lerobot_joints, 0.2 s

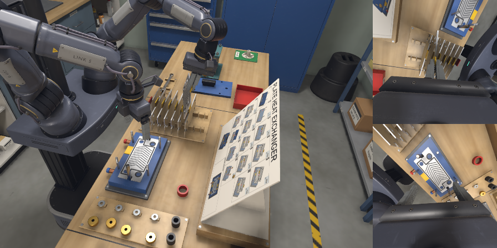R joints 12 13 26 111 -28 65 -29, 388 -196 180, 0 0 -100, 83 -55 0, 92. L joints -15 49 16 59 -18 94 -42, 515 30 214, -25 -8 -96, -93 -26 26, 3. Torso joints 482. Base. Camera 668 -753 756, -15 72 -67, 97 24 4
{"right_j1.pos": 11.8, "right_j2.pos": 13.2, "right_j3.pos": 26.2, "right_j4.pos": 111.2, "right_j5.pos": -27.9, "right_j6.pos": 64.7, "right_j7.pos": -28.7, "right_grip.pos": 84, "left_j1.pos": -14.8, "left_j2.pos": 48.9, "left_j3.pos": 16.3, "left_j4.pos": 59.0, "left_j5.pos": -18.4, "left_j6.pos": 93.6, "left_j7.pos": -42.1, "left_grip.pos": 3, "t1.pos": 481.6, "forward.pos": 0.0, "left.pos": 0.0, "turn_left.pos": 0.0}

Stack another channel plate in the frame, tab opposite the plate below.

{"right_j1.pos": 8.6, "right_j2.pos": 12.1, "right_j3.pos": 24.9, "right_j4.pos": 110.2, "right_j5.pos": -26.3, "right_j6.pos": 66.9, "right_j7.pos": -12.6, "right_grip.pos": 84, "left_j1.pos": -12.1, "left_j2.pos": 50.8, "left_j3.pos": 16.8, "left_j4.pos": 57.8, "left_j5.pos": -9.2, "left_j6.pos": 96.9, "left_j7.pos": -32.8, "left_grip.pos": 0, "t1.pos": 481.7, "forward.pos": 0.0, "left.pos": 0.0, "turn_left.pos": 0.0}
